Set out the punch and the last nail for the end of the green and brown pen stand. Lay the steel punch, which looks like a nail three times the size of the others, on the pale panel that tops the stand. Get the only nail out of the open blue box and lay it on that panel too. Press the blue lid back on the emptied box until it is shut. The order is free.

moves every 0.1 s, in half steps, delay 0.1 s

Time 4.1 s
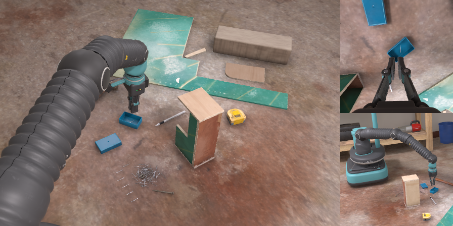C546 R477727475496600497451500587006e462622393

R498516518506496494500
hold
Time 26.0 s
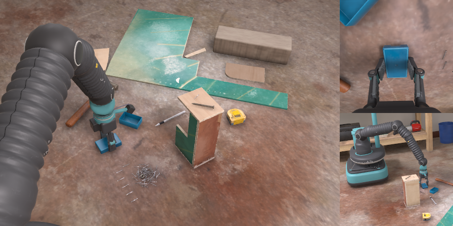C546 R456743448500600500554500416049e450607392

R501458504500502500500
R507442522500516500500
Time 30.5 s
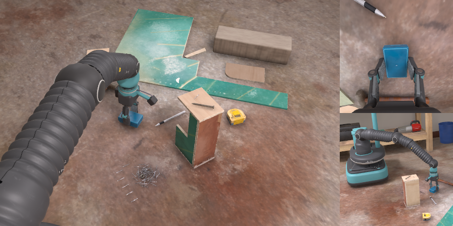C546 R474739475500600500461500408049e458631394

hold
hold
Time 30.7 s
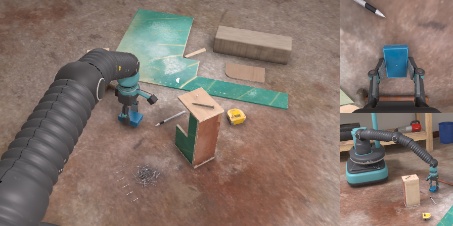C546 R474738475500600500461500408049e458630394

R500510500
R500520500500500500521
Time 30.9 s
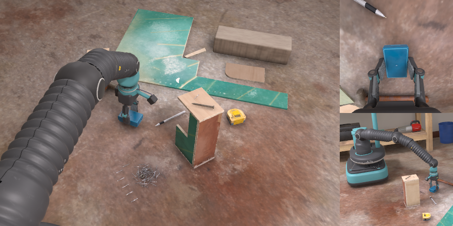C546 R474738475500600500461500408049e458630394

R499518498
R500506500
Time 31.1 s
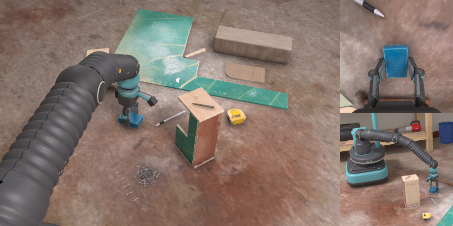C546 R474741475500600500461500408049e458633394

hold
hold
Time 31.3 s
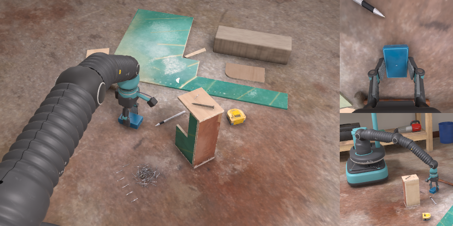C546 R474741475500600500461500408052e458633394

hold
R500496500
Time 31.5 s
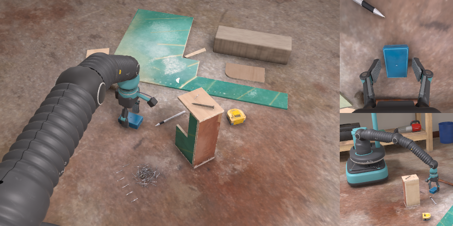C546 R474741475500600500461500408070e458633394

R500478500
R500454500
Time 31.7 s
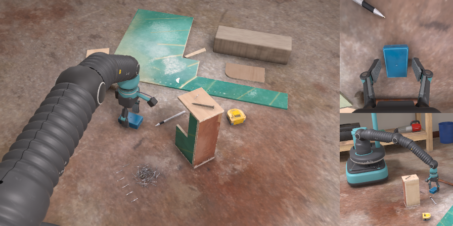C546 R474740475500600500461500408070e458633394

R500424500
R500404500
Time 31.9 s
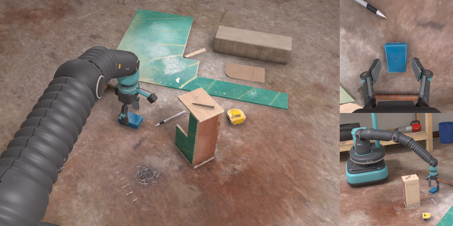C546 R474734475500600500461500408070e458629394

R500394500
R500400500
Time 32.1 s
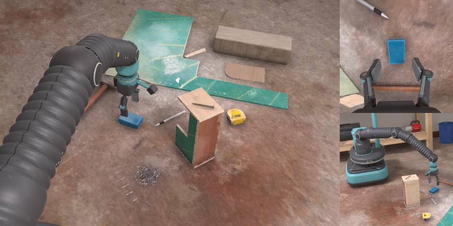C546 R474724475500600501461501408070e458620393

R500420500
R500446500
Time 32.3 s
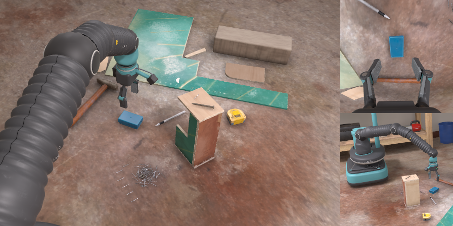C546 R474713475500600501461501408070e458611392

R499474498
R500490500
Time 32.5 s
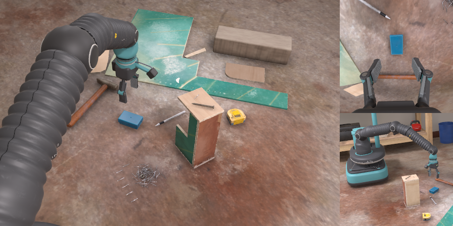C546 R474709475500600501461501408070e457607391

hold
hold
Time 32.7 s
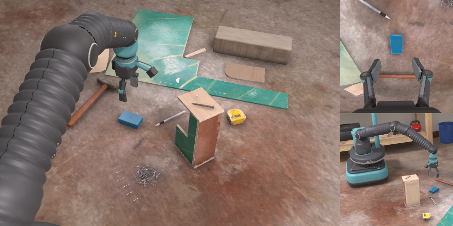C546 R474708475500600500461500408070e457606391

hold
hold
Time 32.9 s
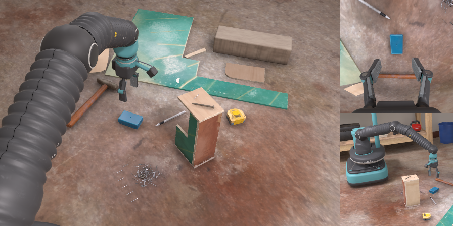C546 R474708475500600500461500408070e457606391

hold
hold
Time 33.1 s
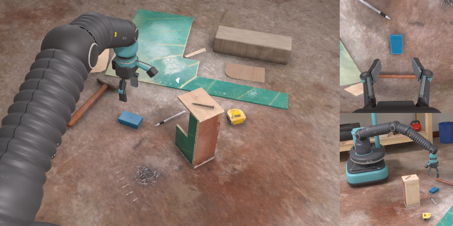C546 R474708475500600500461500408070e457606391

hold
hold
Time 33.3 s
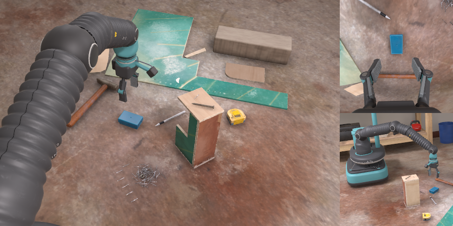C546 R474708475500600500461500408070e457606391

hold
hold
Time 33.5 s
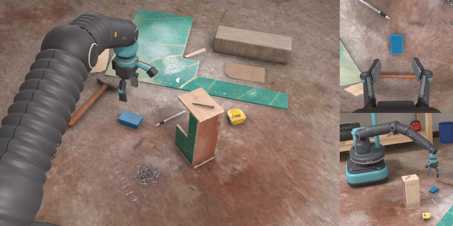C546 R474708475500600500461500408070e457606391

done
